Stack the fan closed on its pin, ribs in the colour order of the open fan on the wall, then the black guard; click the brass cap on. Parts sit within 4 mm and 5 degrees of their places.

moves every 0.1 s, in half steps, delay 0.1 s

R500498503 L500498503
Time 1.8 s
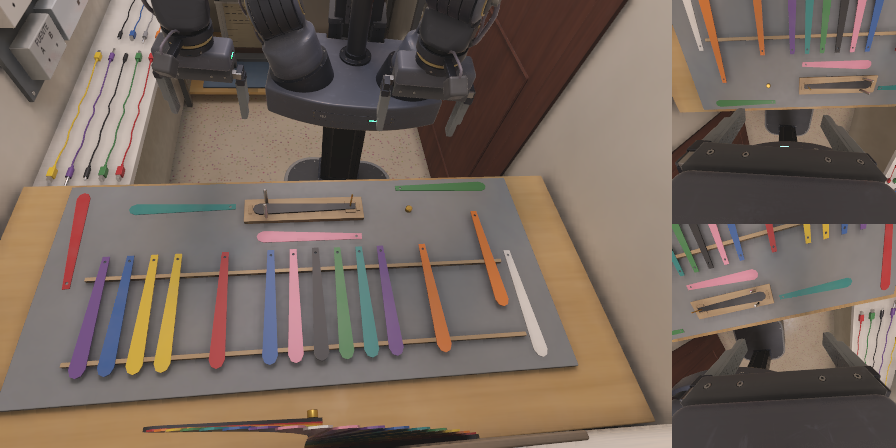C558 R455619380500600500400500504110e449539455 L544614371500600500400500504110e587540434

B502496502
B506485508
B512471515
L493500499 B518459520
B521452524
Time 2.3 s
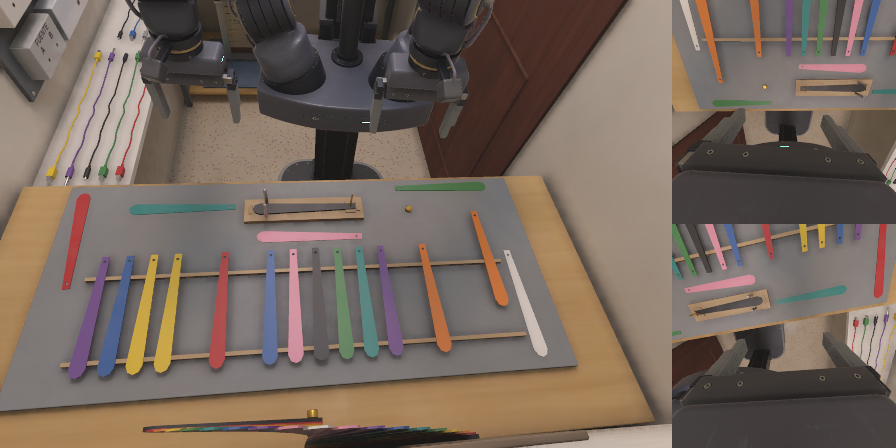C558 R446619371500600500400500499110e439539448 L535614366500600500400500499110e578540432

B522450526
B520454523
B516462519
R505498504 B511475513
B505489506
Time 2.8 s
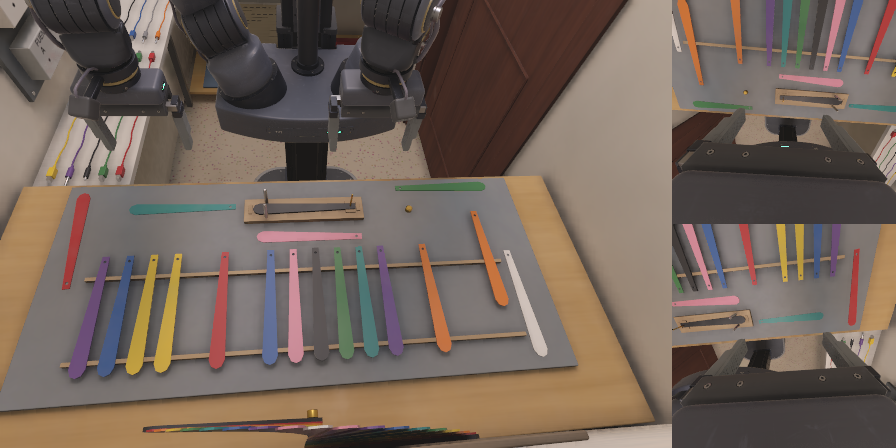C558 R433620357500600500400500492110e419539432 L522614358500600500400500492110e559540427

hold
hold
hold
hold
hold
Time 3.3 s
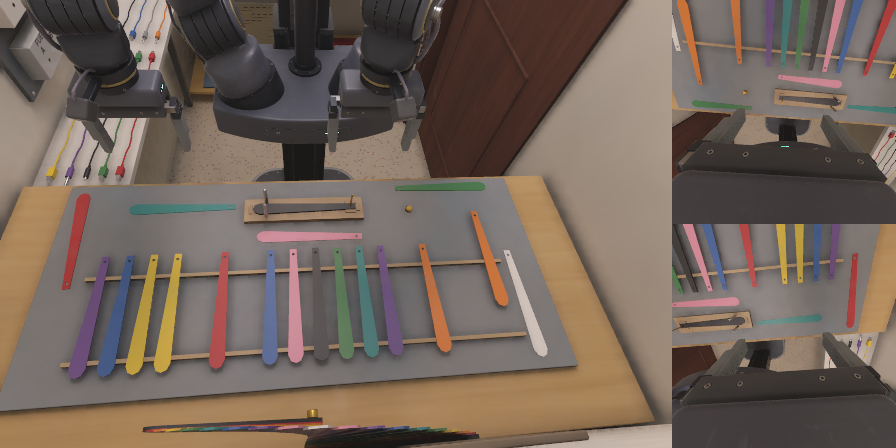C558 R434619357500600500400500492110e419539431 L523614359500600500400500492110e559540427

hold
hold
R504504498500500500460 L506504499500500500460
R506510492500500500460 L509512495500500500460
R511520483500500500460 L518524487500500500460
R516530477 L529534480
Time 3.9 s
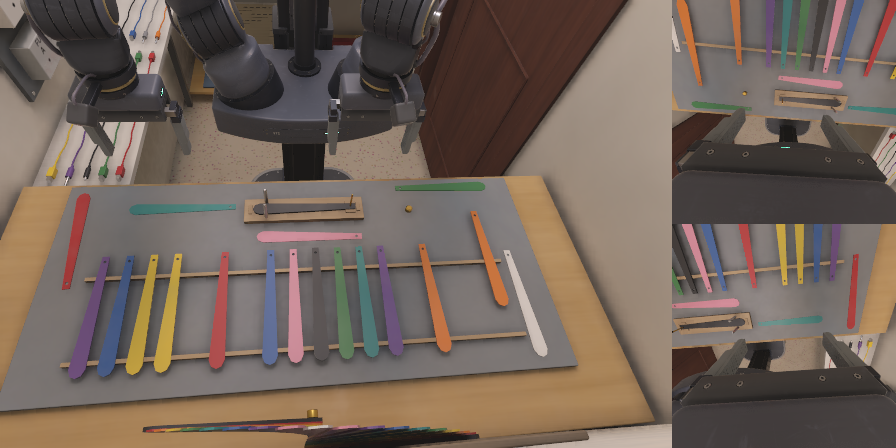C558 R435621356500600500400500492110e419540428 L524616358500600500400500492102e559541425

R524542468 L540546473500500500460
R529548461500500500460 L545554470500500500460
R531554455499500502460 L549560465500500500470
R531556455497500500465 L550560463
R531554455 L549560465497500500500
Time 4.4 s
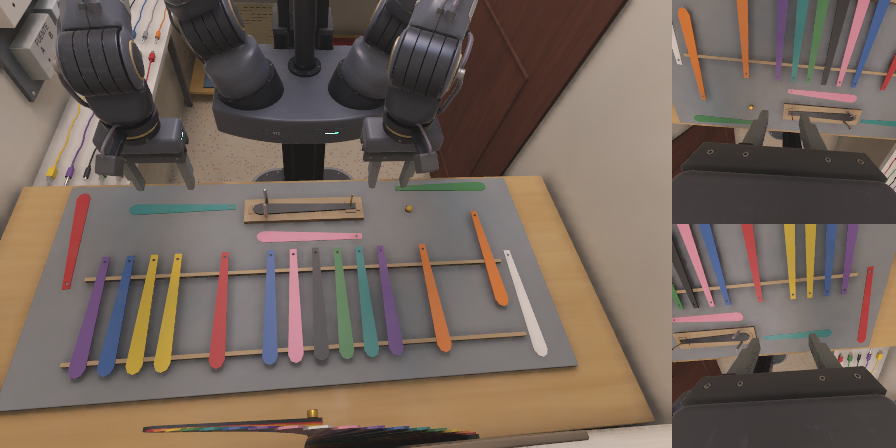C558 R441634345499600501400499492069e425544413 L536630349500600501400500492036e560545417

R531556455 L550562463
R531554455 L550560463
R529556454 L550560463
R529556454 L549560465
R531556455 L549562465
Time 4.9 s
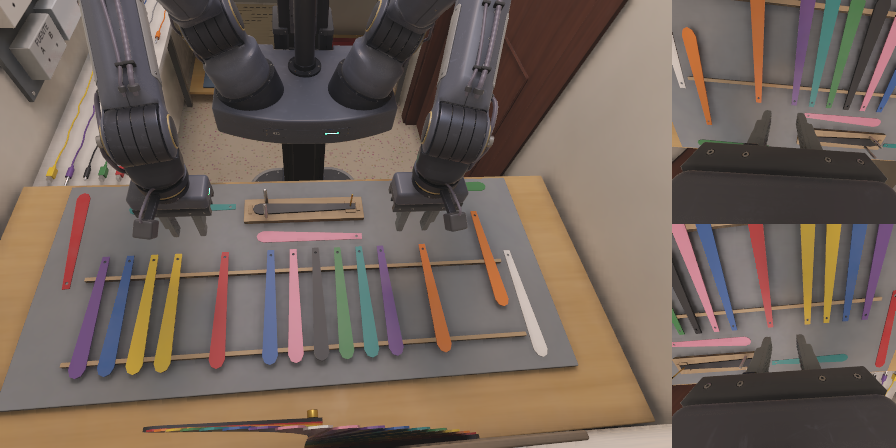C558 R450650332500600500400500492035e431553395 L549648338500600500400500492036e563553405

R531556455 L550562463
R528556459 L546560465
R525554463 L539560470
R520550472 L530556478
R512544482 L521548486
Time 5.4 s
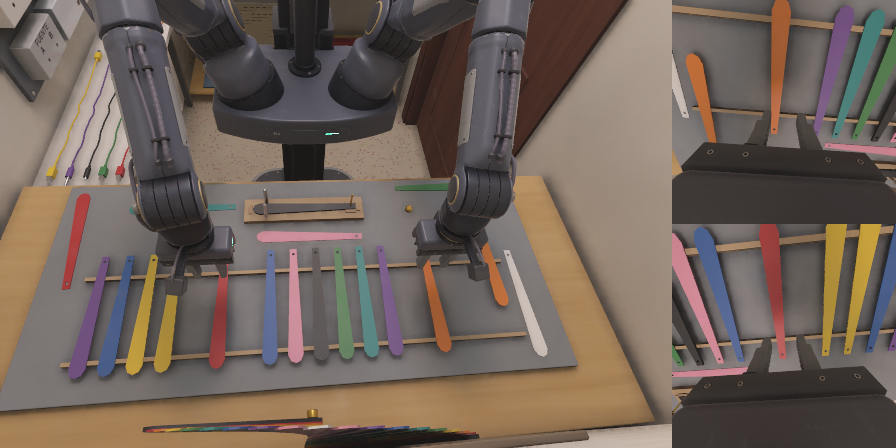C558 R457666320500600500400500492035e438565382 L561665328500600500400500492036e567565394

R508534491 L512536492
R503522497 L505524497
R500512500 L502514501
R499504502 L500506503
hold
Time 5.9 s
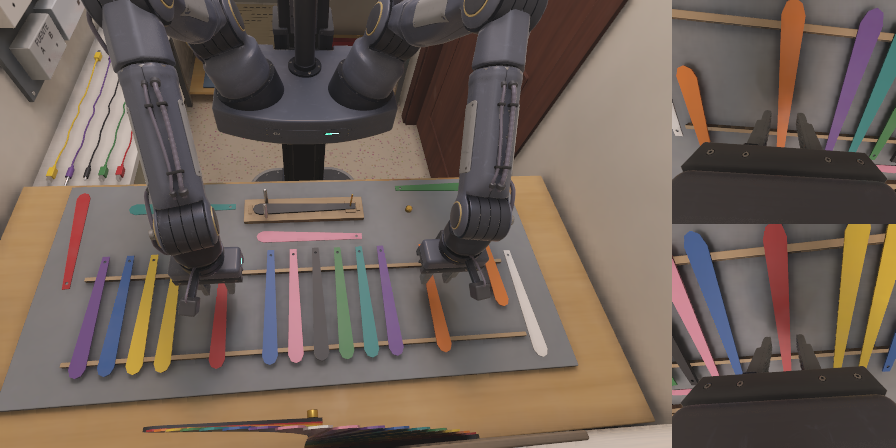C558 R459673318500600500400500492035e439568379 L564673327500600500400500492036e567569391

hold
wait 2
L497498503
R499498504 L497496503
hold
hold
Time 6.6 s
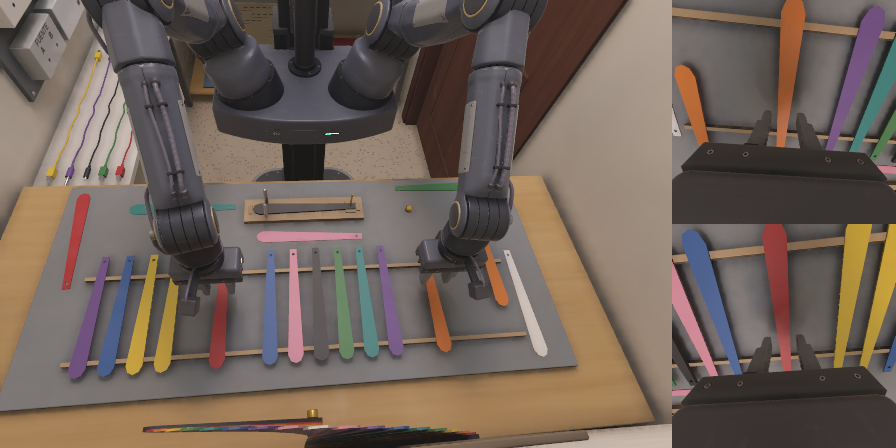C558 R458673318500600500400500492035e439568379 L564673327500600500400500492036e567568391

hold
R500502503
R502508501
R500516500
R499518502
R499514502
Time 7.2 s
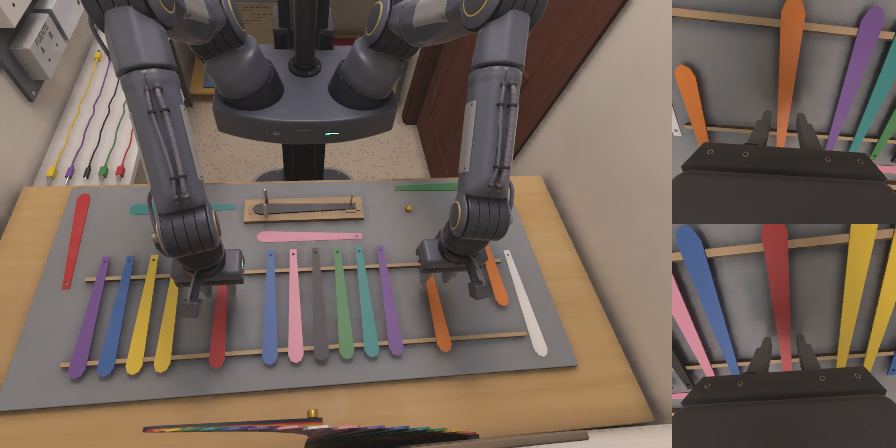C558 R459676318500600500400500492035e440570378 L564673327500600500400500492036e567568391

R499510502
R499508502
hold
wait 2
R500500503500500500479
hold
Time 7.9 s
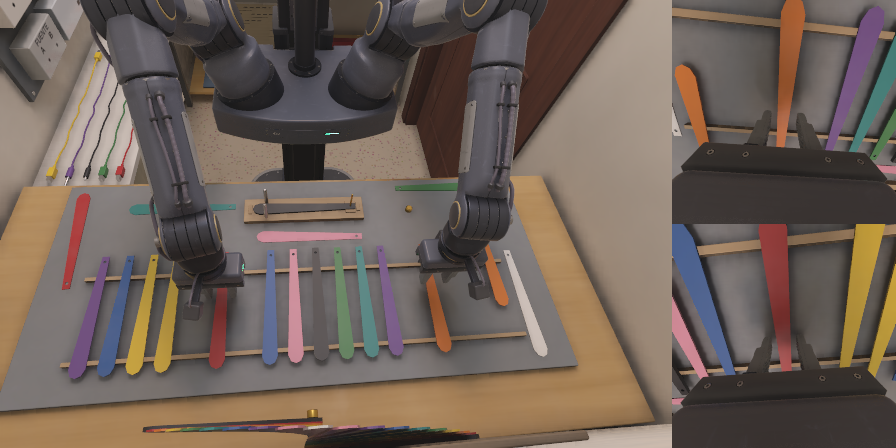C558 R458678318500600500400500492035e440571377 L564673327500600500400500492036e567568391

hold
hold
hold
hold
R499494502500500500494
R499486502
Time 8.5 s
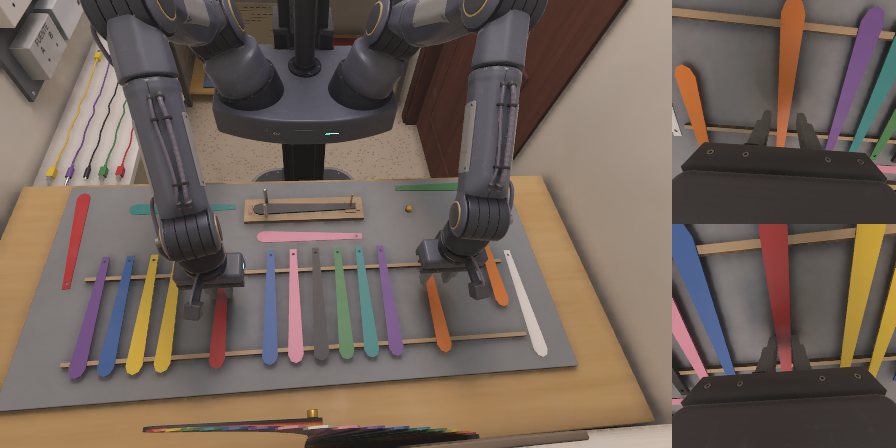C558 R459678318500600500400500492019e440571377 L564673327500600500400500492036e567568391

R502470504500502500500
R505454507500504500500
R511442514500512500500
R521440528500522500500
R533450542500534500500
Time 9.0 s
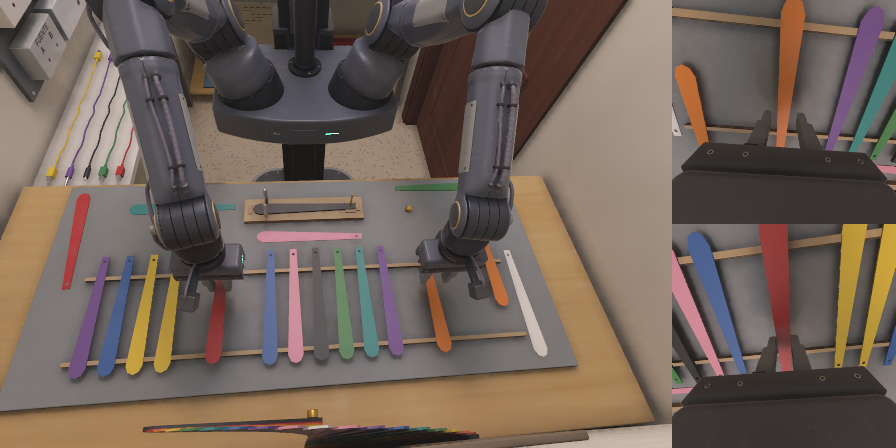C558 R460668320500600500400500499019e441563383 L564673327500600500400500492036e567568391

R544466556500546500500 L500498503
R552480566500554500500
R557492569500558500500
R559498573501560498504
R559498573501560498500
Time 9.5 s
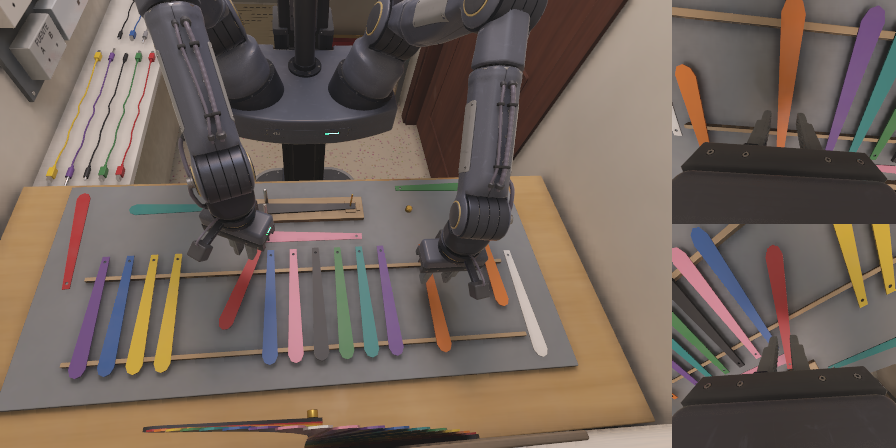C558 R474661336500600500410500544013e450553394 L564673327500600500400500492036e567568391

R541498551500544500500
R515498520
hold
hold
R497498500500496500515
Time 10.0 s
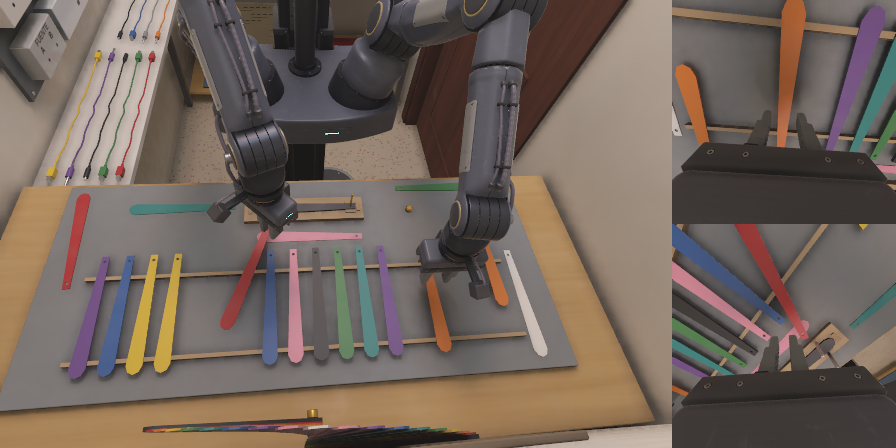C558 R481661344500600500424500565015e454551397 L564673327500600500400500492036e567568391

R494498498500492500500
R488498490501486498500
R483498483503480497500
R476500478505474497500
R472504475508468496500
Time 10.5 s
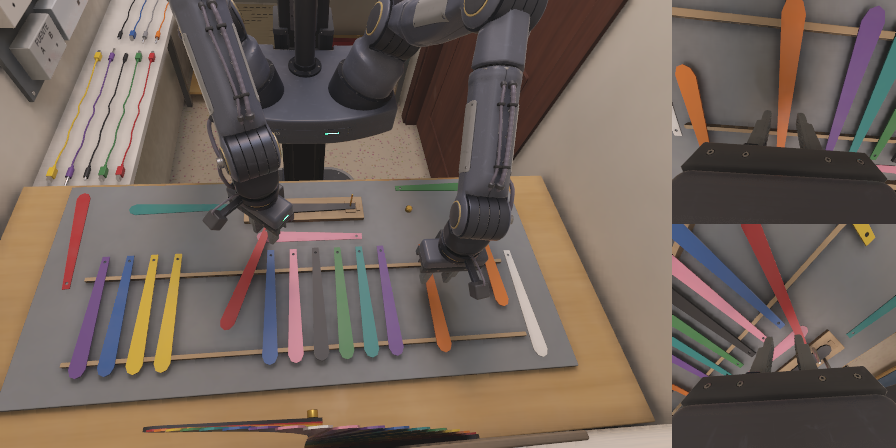C558 R477661341501600502415500552030e450553394 L564673327500600500400500492036e567568391

R472514475507468495500
R475526477505470497500
R481538485504476498500
R488544490503484500500
R492536494500492500500
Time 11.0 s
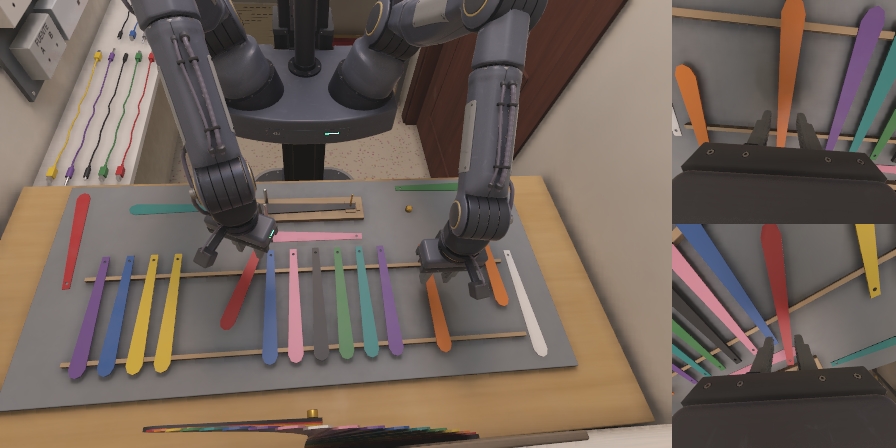C558 R472668335503600508405500531030e446560386 L564673327500600500400500492036e567568391

R496522499500496500500
R499510502
hold
hold
hold
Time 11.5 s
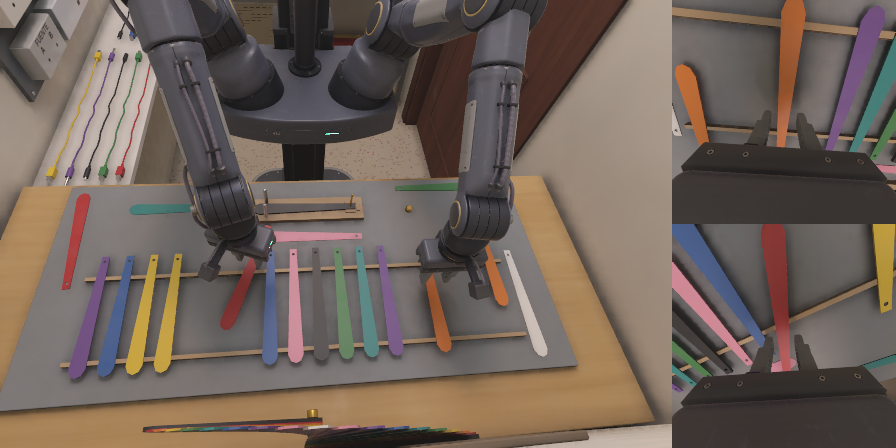C558 R471673335502600509404500528030e447562384 L564673327500600500400500492036e567568391

R499502502
R499508502
R499514502
R499518502
R500516500
R500512500
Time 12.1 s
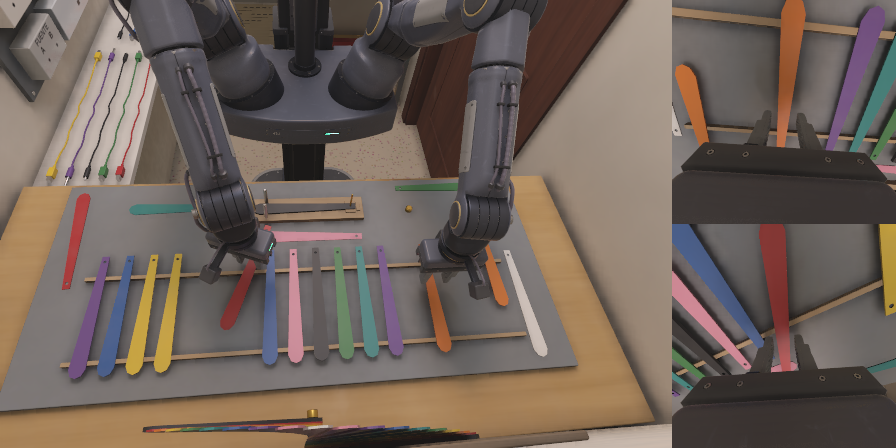C558 R471676335502600509404500528030e447564382 L564673327500600500400500492036e567568391

R499506502
R500504503
hold
hold
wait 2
R499500502500500500485
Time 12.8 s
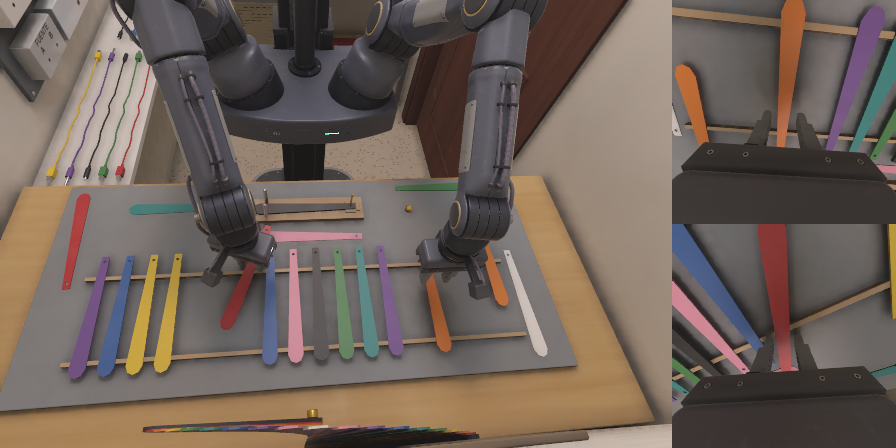C558 R471678334502600508404500528030e447565382 L564673327500600500400500492036e567568391

hold
hold
hold
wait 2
R497494503
R499486502500500500493
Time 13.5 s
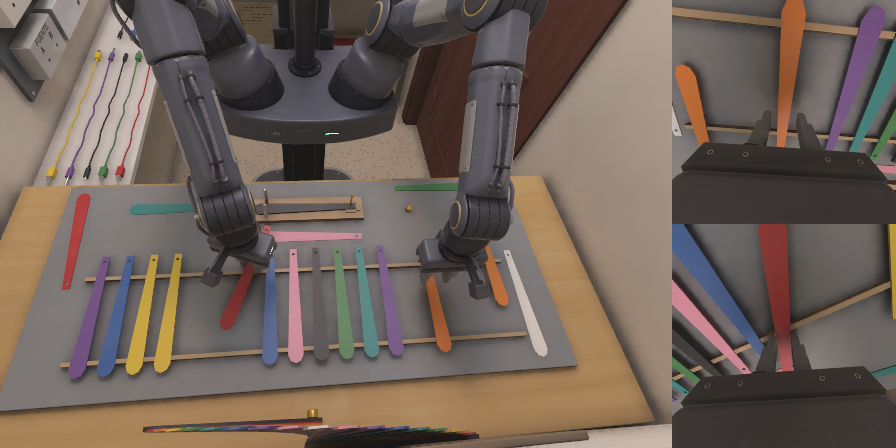C558 R471678334502600508404500528019e447565382 L564673327500600500400500492036e567568391

R500472503497500500504
R503454505493504502500
R508444509492510504500
R515442517492516504500
R523452526493526502500
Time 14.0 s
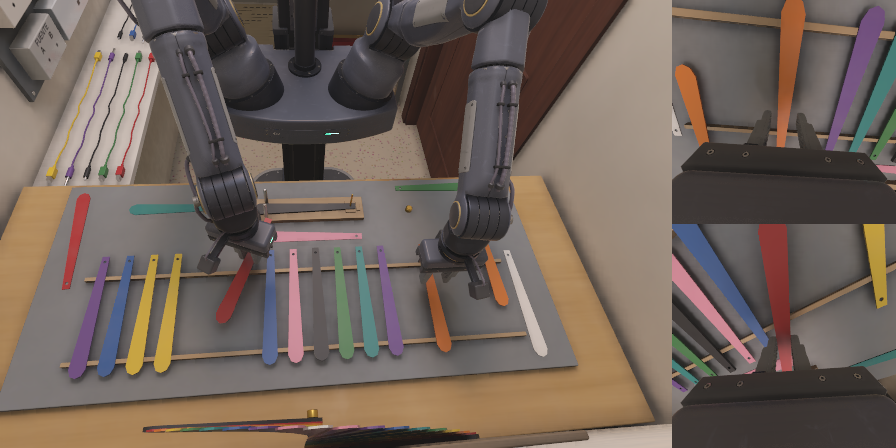C558 R472668336501600504406500533019e448557389 L564673327500600500400500492036e567568391

R531466538493536502500
R536482547496540502500
R541492551500544500500
R539498550500546500500
R541500551500546500500
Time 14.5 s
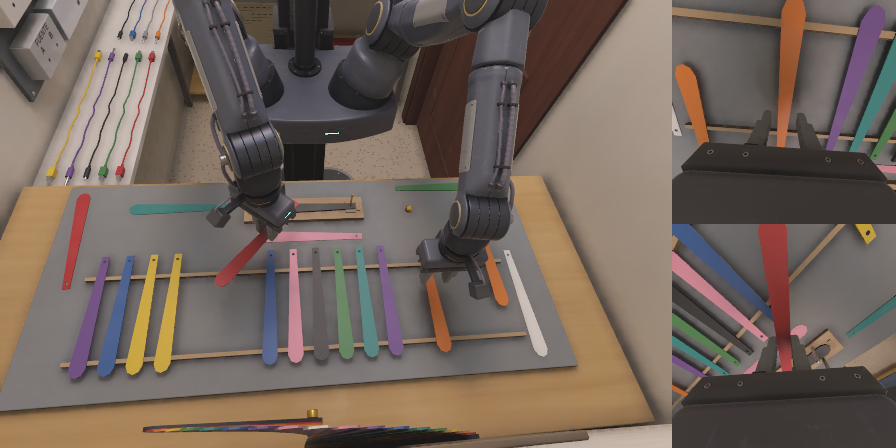C558 R482661347500600500424500565019e456550399 L564673327500600500400500492036e567568391

R541500551500546500500
R541500551501546498500
R539498550500546500500
R541498551500546500500
R541498551500544500500
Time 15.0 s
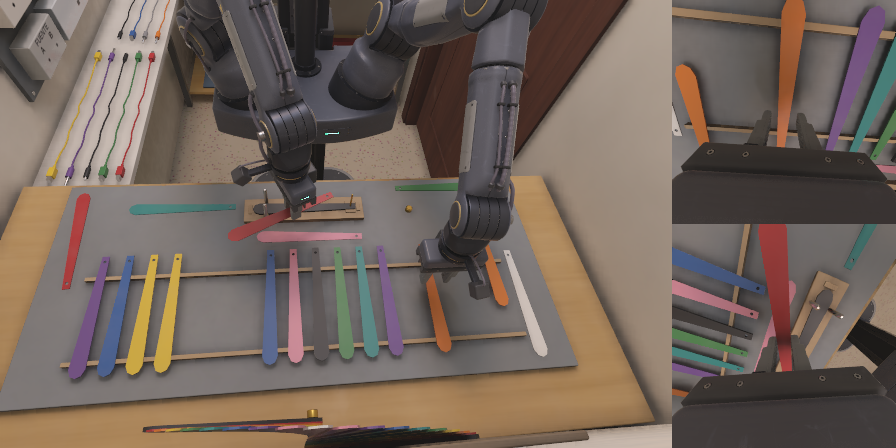C558 R495662362500600500463500593019e466547409 L564673327500600500400500492036e567568391

R533500545500540500500
R528502538500534500500
R521504528500526500500
R513506518501516498500
R505508509501508498500
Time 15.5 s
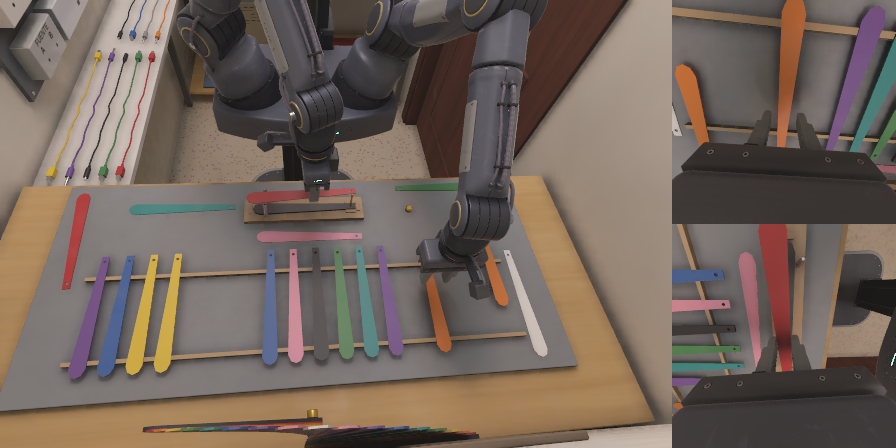C558 R502662370500600500489500599019e473546415 L564673327500600500400500492036e567569391

R501506506
hold
hold
R499500502
hold
R499500502 L499500502
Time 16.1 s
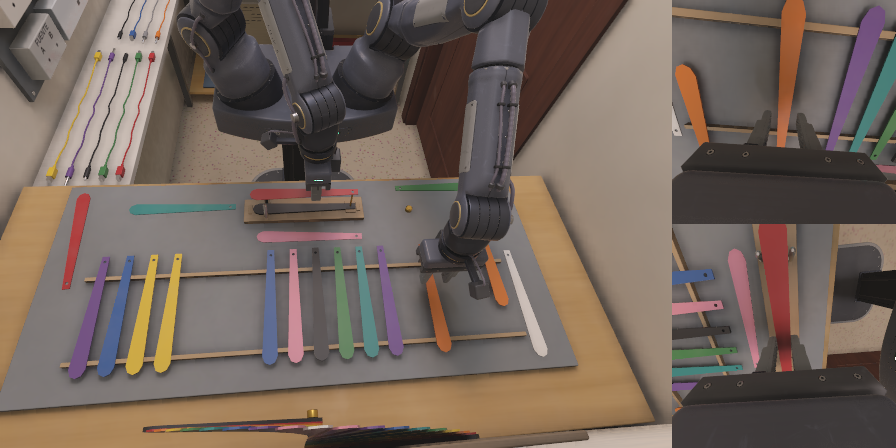C558 R503664371500600501491499600019e474546414 L564673327500600500400500492036e567569391

R499502502 L499506502
R499504502497502500500 L499512502
R499506502 L499518502
R499506502500500500500 L500518503
R499508502 L499514502
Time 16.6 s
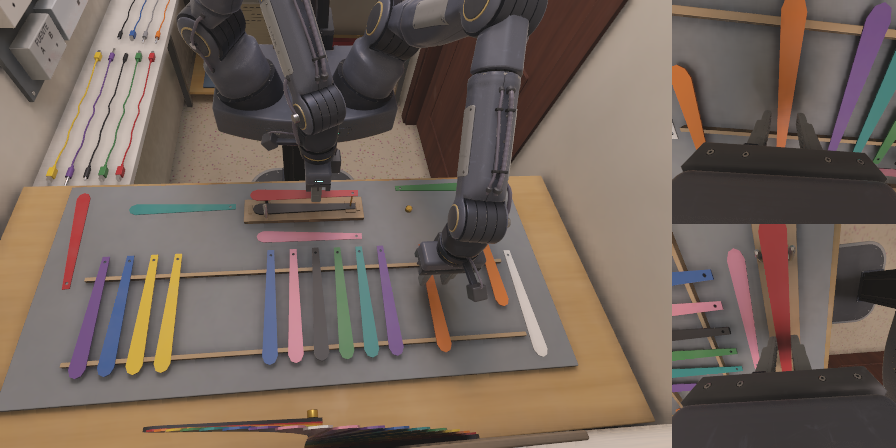C558 R503665371500600500492500600019e475547414 L564676327500600500400500492036e567570390

R499512502 L499508502
R499518502 L499504502
R499522502 L499502502
R499526502
R499528502
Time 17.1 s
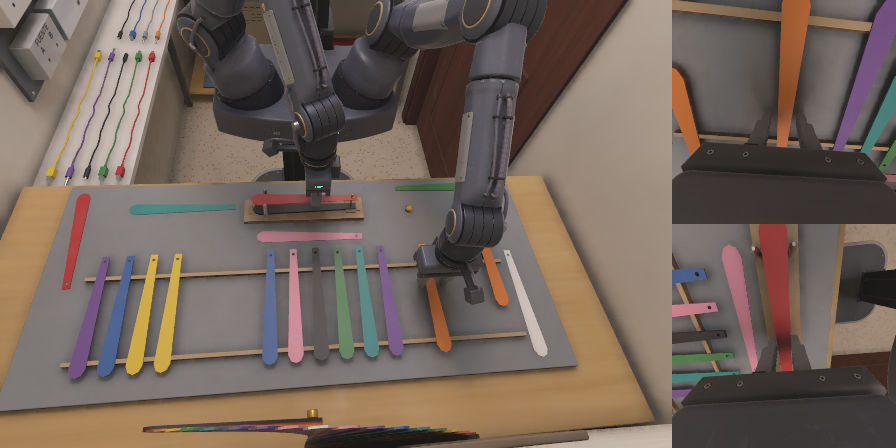C558 R503670370500600500492500600019e477550411 L564679327500600500400500492036e567571389

R499530502
R499524502
R497514503
R499506502
hold
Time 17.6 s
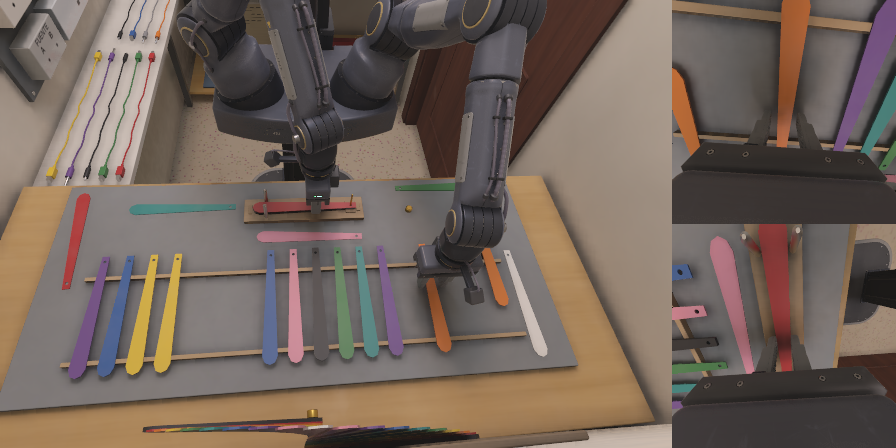C558 R503676371500600500492500600019e480552408 L564678327500600500400500492036e567571389

hold
hold
R497498503500500500516 L499498502500500500478
hold
hold
hold
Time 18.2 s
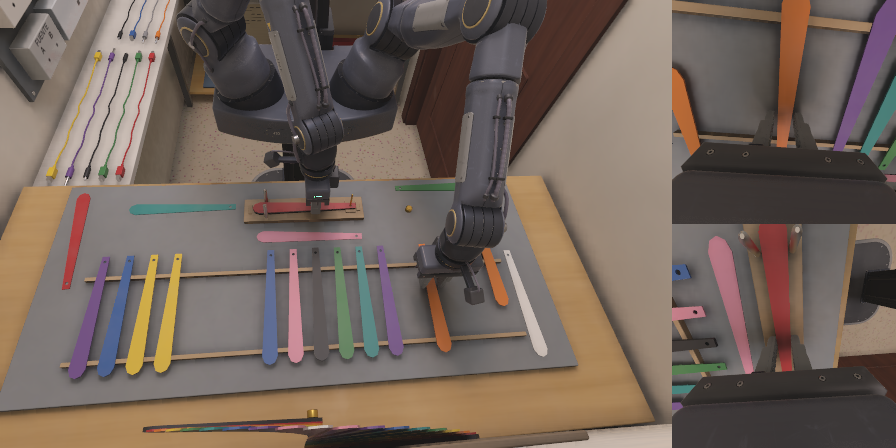C558 R503676371500600500492500600035e480552408 L564678327500600500400500492020e567571389

hold
hold
R499496502 L497494503500500500493
R499488502 L497486503500500500504
R499474502 L497472503500502500500
R497460500 L493454505500504500500
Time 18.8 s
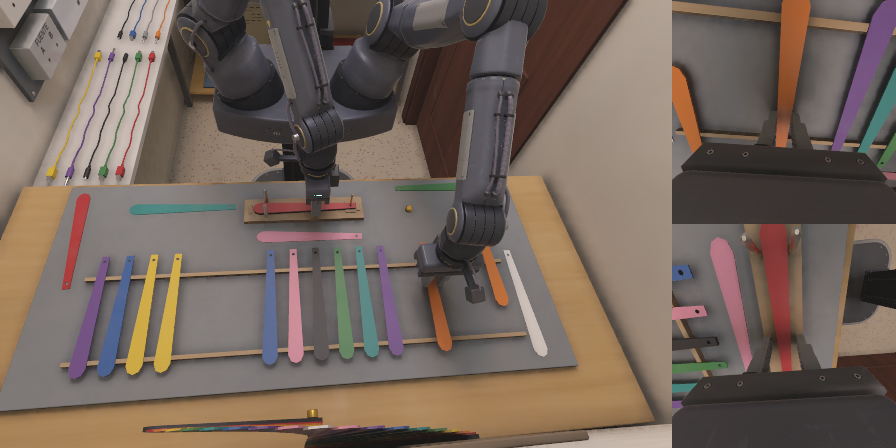C558 R503674371500600500492500600035e479551410 L564676327500600500400500492019e567570390

R489452494500494500500 L484442510498510499500
R479448485500486500500 L474440520500518500500
R465456474500478500500 L462450528500528500500
R450470460500468500500 L450466537500536500500
R435482450500458500500 L436480544501544498500
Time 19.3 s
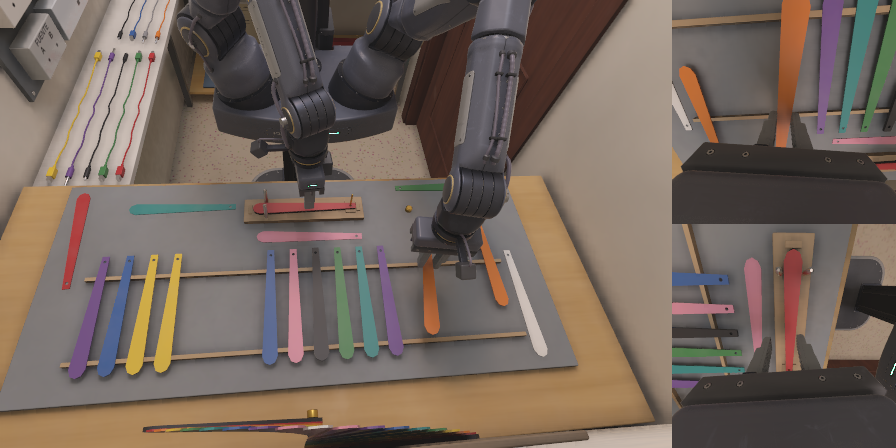C558 R494662363500600500471500596035e468546411 L554662334500600500402500518019e566560398

R423492440500450500500 L429492550501550498500
R416498432500444500500 L423496554500554500500
R413500432500442500500 L425498555500556500500
R415498434498442499500 L426498553500554500500
R415498434497444500500 L425500555502554501500
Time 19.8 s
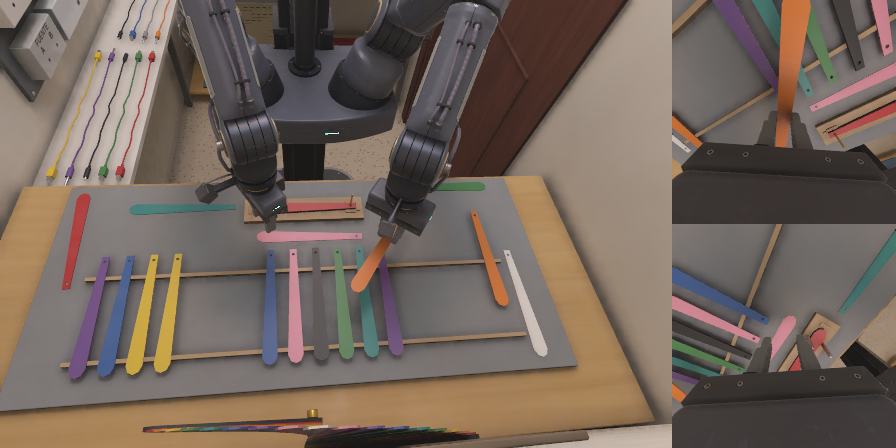C558 R473661346500600500430500572035e451549400 L536661347500600500420501560019e562554403

R418500433499444502500 L426500553502554501500
R418500433500442500500 L426498553500554500500
R416500435500444500500 L426498553500554500500
R416502435499444502500 L428498555500552500500
R424510438499446502500 L433500551500548500500
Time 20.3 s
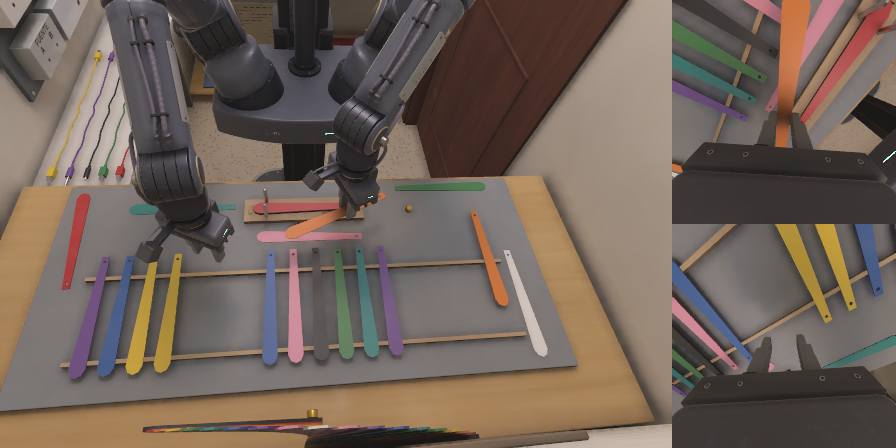C558 R450662328500600500404500526035e436556390 L516661362500600500460500592019e557552405

R428524442500450500500 L438500545500546500500
R444536455500462500500 L451502535502536501500
R461544469499472502500 L466504526502526501500
R477538481497482500500 L479506519500516500500
R489526491498492499500 L490508512500508500500
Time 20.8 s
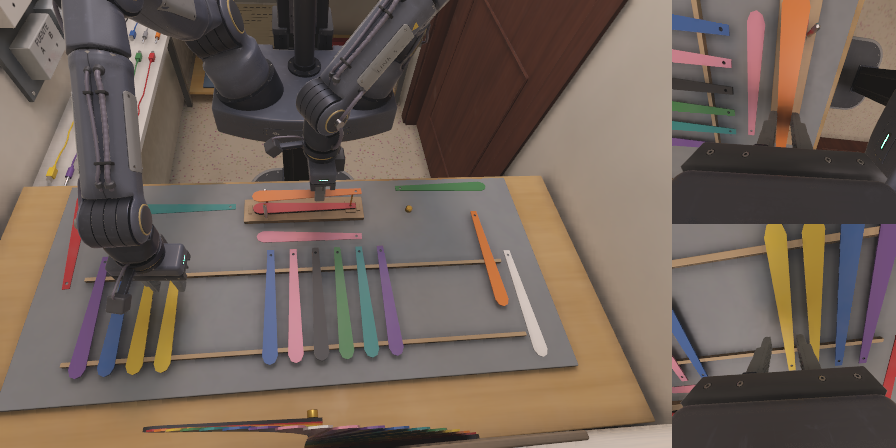C558 R435671316500600500400500493035e429568381 L503662370500600500490500600019e552552404

R496512499 L496506505
R502504501
R502498501499500502500 L502500501
hold
hold
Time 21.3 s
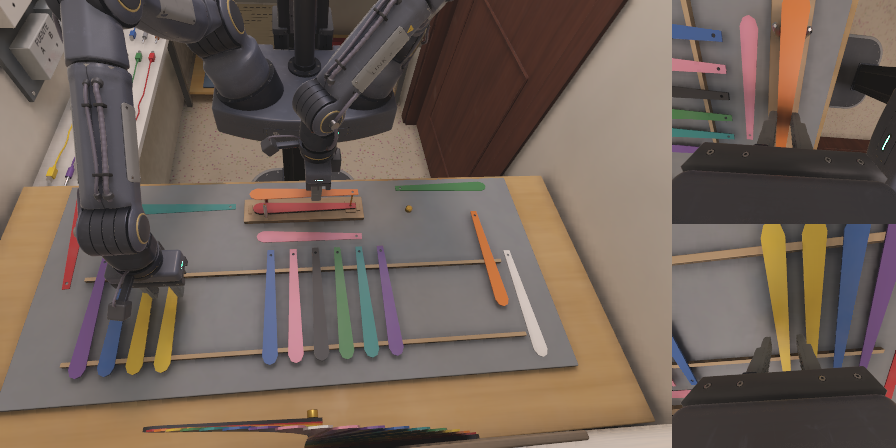C558 R435673316500600500400500492035e428569380 L503664371500600500492500600019e551552403

hold
hold
L503498503
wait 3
R502504501 L502502501
R502510501 L502504501
R502516501 L502506501
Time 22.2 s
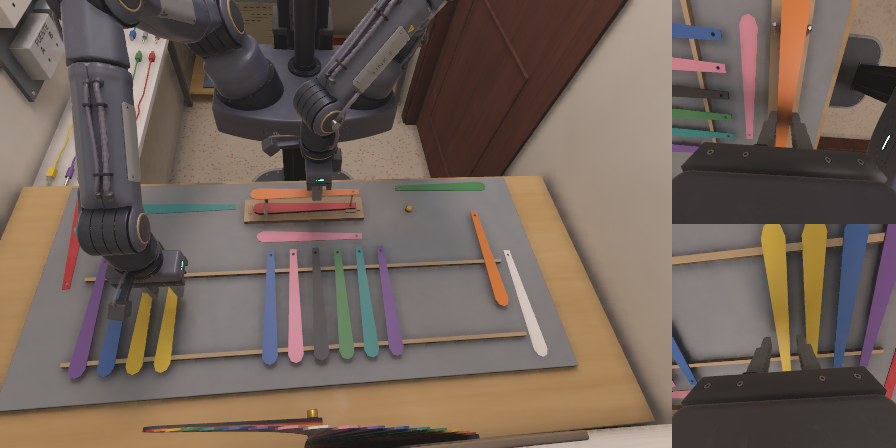C558 R435674316500600500400500492035e428570380 L503664371500600500492500600019e551552403

R502518504 L499506502499498502500
R502516504 L499508502
R500512503 L500510503500500500500
L500514503
R502502501 L502518501
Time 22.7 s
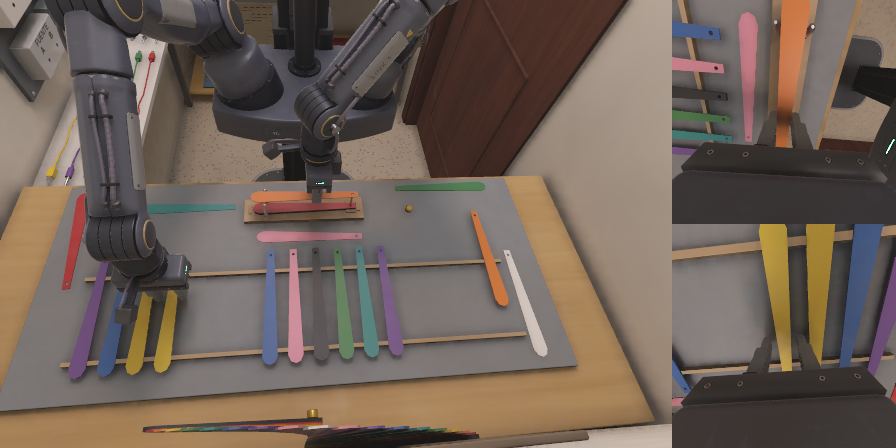C558 R435678316500600500400500492035e429571378 L503667371500600500491500600019e550554401

R502500501 L502522501
L502526501
L500528503
L500526503
L500520503
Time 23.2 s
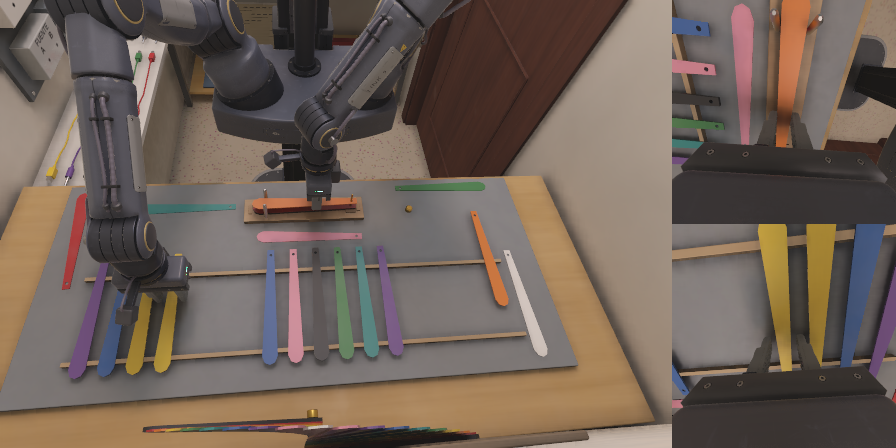C558 R435679316500600500400500492035e429572378 L503674371500600500491500600019e548557398

L502510501
hold
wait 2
R500498503500500500479 L502500501500500500515
hold
hold
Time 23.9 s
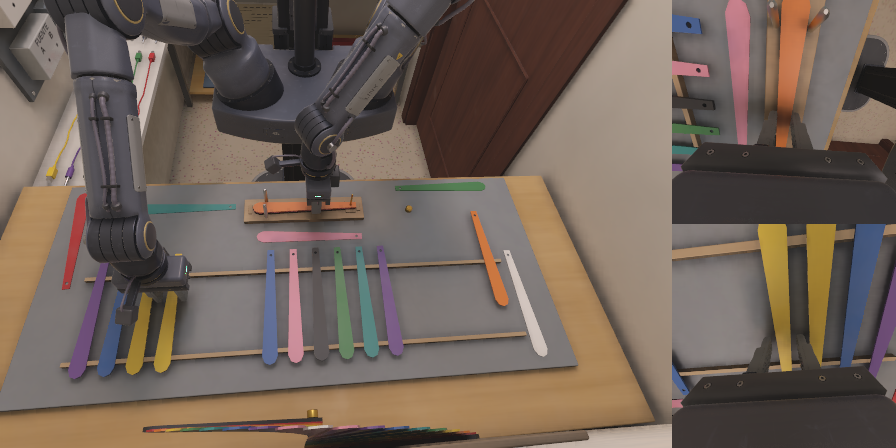C558 R435679316500600500400500492035e429572378 L503676371500600500491500600020e547558397

L500498503
hold
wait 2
R502498501500500500493
R502494501500500500504 L502496501
R502486501 L502488501
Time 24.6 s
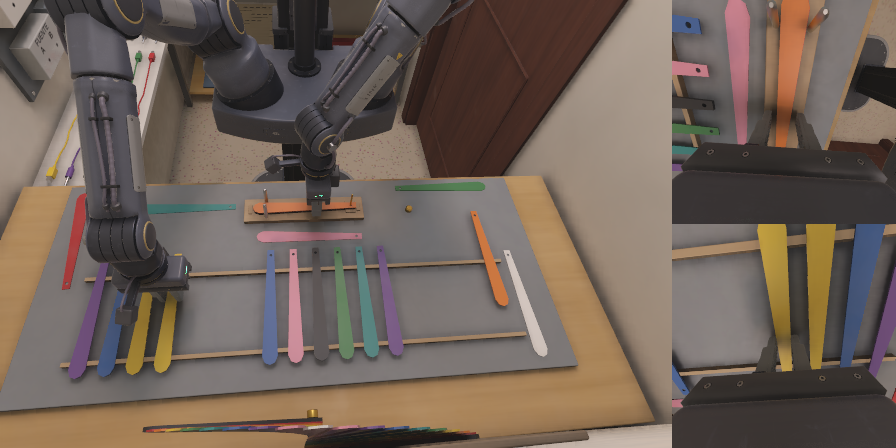C558 R435678316500600500400500492019e429572378 L503676371500600500491500600034e547557397

R502472504 L502474501
R505454507500502500500 L502460501
R510444513500510500500 L505452497500494500500
R518442522500518500500 L512450489500486500500
R528450535500528500500 L520458478500478500500
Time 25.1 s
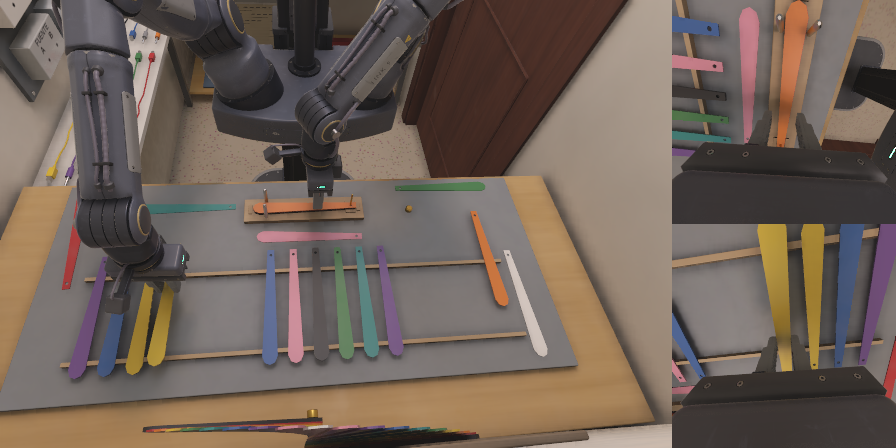C558 R438665319500600500400500502019e430564384 L505664369500600500484500599034e551553402

R542466547500538500500 L528472466500468500500
R553482556500546500500 L532486454500458500500
R561492562500550500500 L536494446500450500500
R567496567500552500500 L535498441500446500500
R573498569501554498500 L532498438500442500500
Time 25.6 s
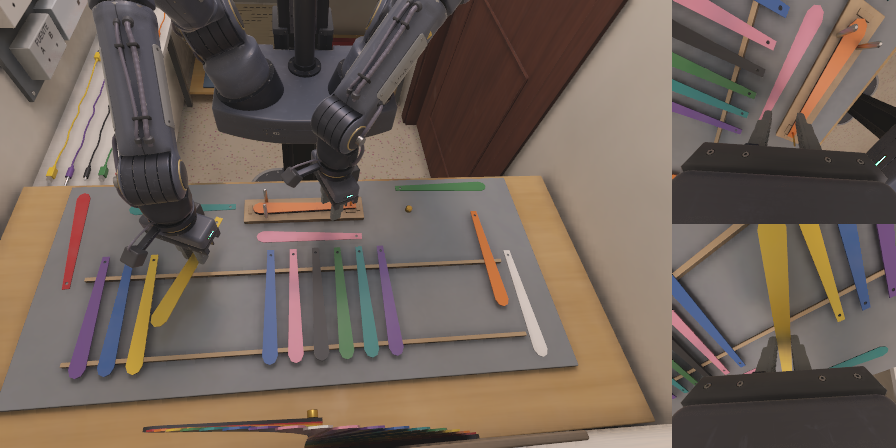C558 R452662334500600499409500542019e438553393 L513661356500600500447500585034e553554402

R574500568503554500500 L525500440498444499500
R578498568500556500500 L522500438498444499500
R582498567500554500500 L516500439499446502500
R587498568501554498500 L513498439499444502500
R594500571500556500500e558488534 L509500435500442500500
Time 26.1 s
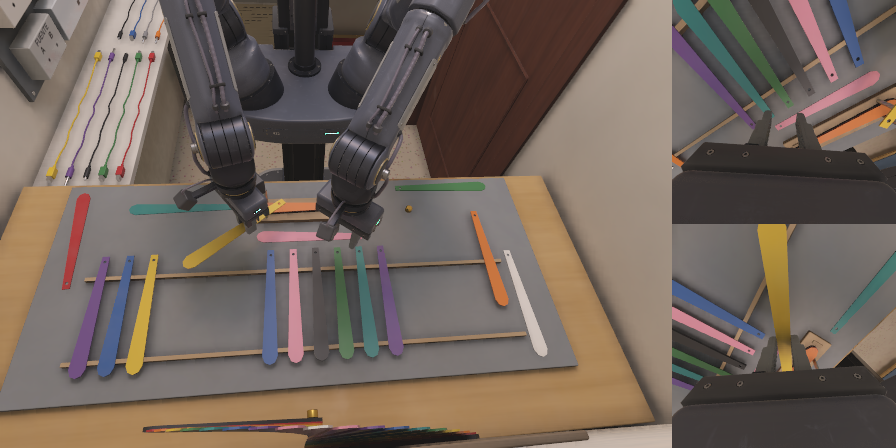C558 R474662352500600500442500581019e453547403 L518661338499600500411499545034e550559395

R594498571500554500500e561490536 L505502437498444499500
R591498566501552498500 L501512442498448499500
R583498559501546498500 L496524448500454500500
R569502548500536500500 L494536457500462500500
R554506536500528500500 L495542468498472499500
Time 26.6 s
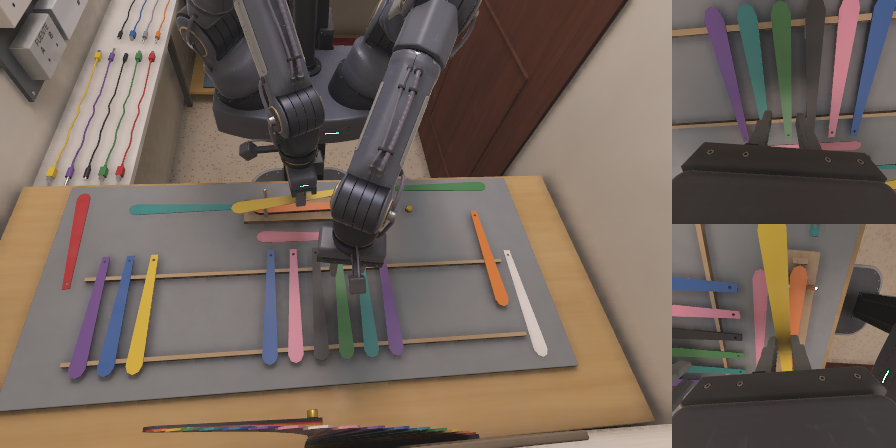C558 R498662368500600500482500598019e469545413 L518666323500600501400500501034e543569386

R535506523500518500500 L495540481497482500500
R517506511500508500500 L499528492
R506506505 L500512497500498500500
L499502502
hold
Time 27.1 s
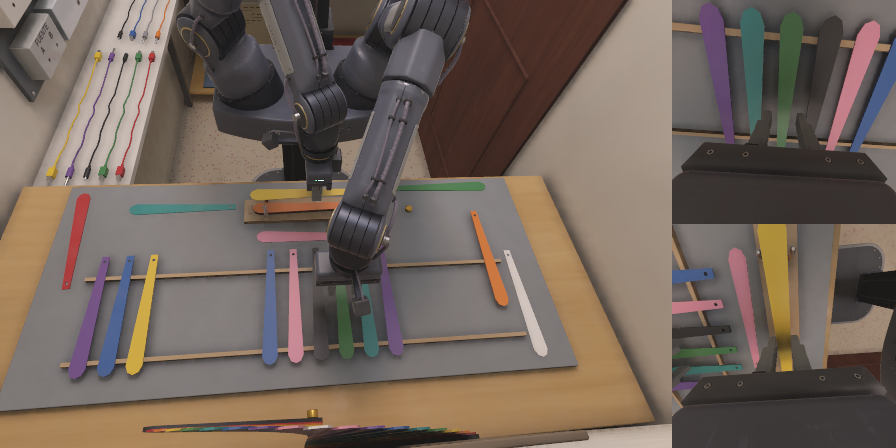C558 R503664371500600500491500600019e474546414 L517673320500600500400500492034e540575383

hold
R499498502500502500500
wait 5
L499498502
hold
hold
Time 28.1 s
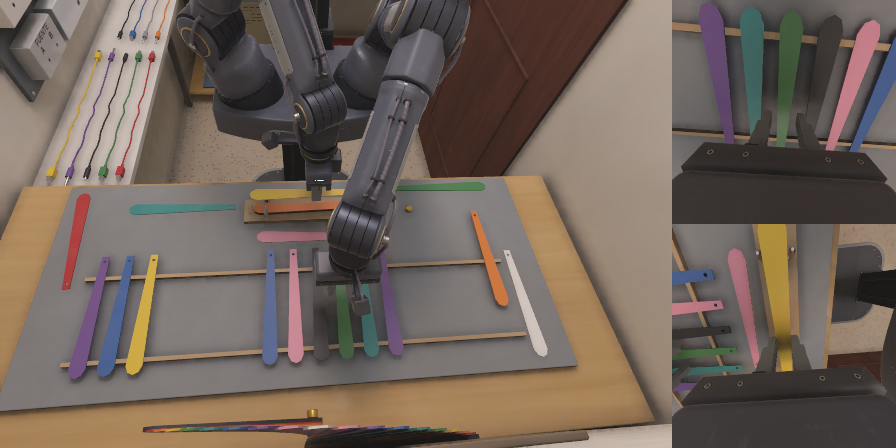C558 R503664371500600500492500600019e474546414 L517673320500600500400500492034e540574383

R500502503 L499504502
R500504503 L499510502
R499506502 L500516503
R499506502 L500520503
R500508503 L500516503
R500510503 L499512502
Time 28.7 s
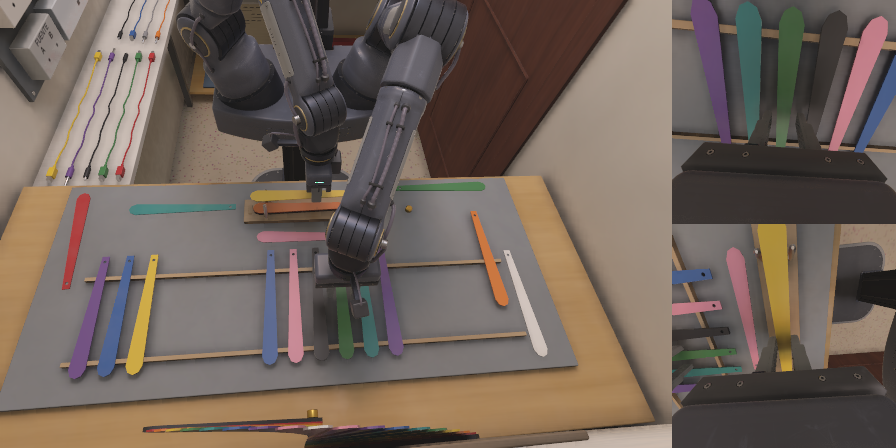C558 R503665371500600500492500600019e475547413 L517677320500600500400500492034e540577382

R499514502 L499508502
R499518502
R499522502
R499522502
R500524503
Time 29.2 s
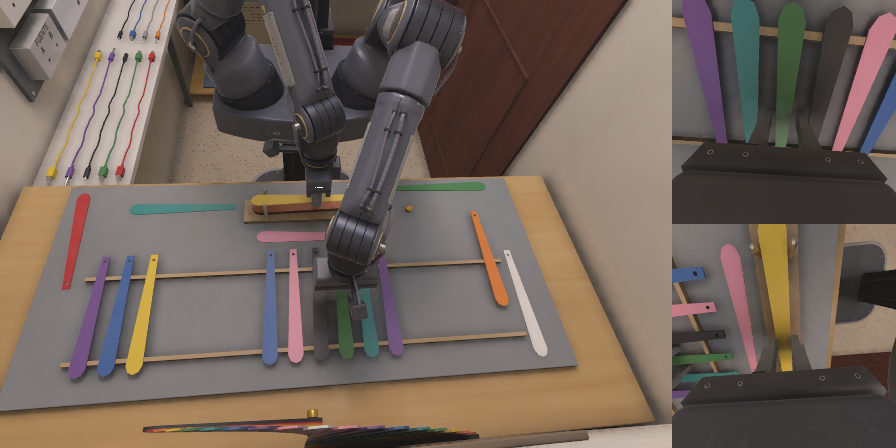C558 R503670371500600500492500600019e477550411 L517679320500600500400500492034e540577382

R500524503
R499518502
R499510502
hold
hold
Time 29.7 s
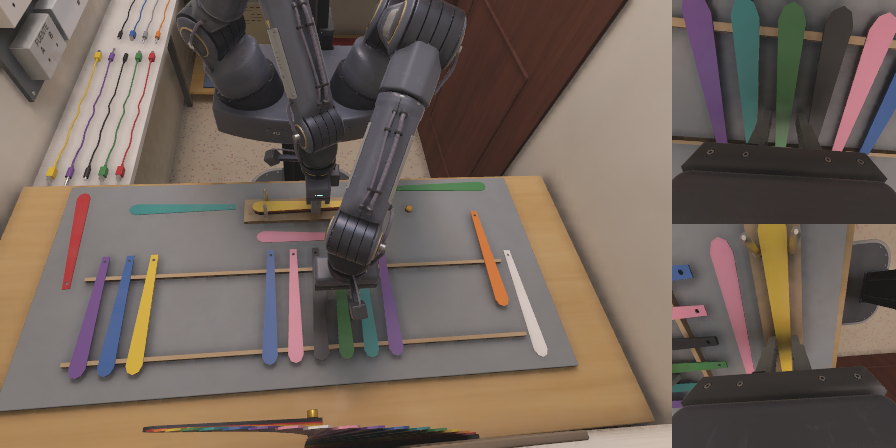C558 R503675371500600500492500600019e479552408 L517679320500600500400500492034e540577382

hold
R499498502500502500516 L500500503500500500481
hold
R500498500498500499500
hold
hold
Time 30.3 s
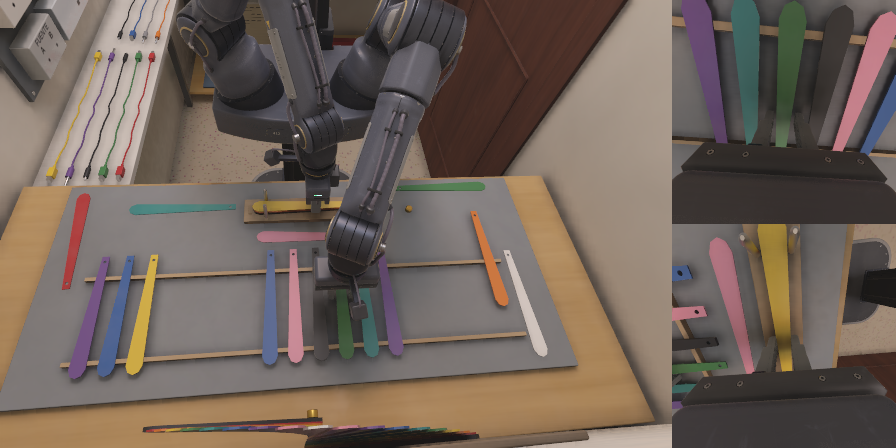C558 R503675371500600500493500600029e479552408 L517679320500600500400500492021e540577382

hold
R500496503 L499494502
R500488503 L499486502497500500493
R497474503 L499470502497502500504
R496460502 L499454507500504500500
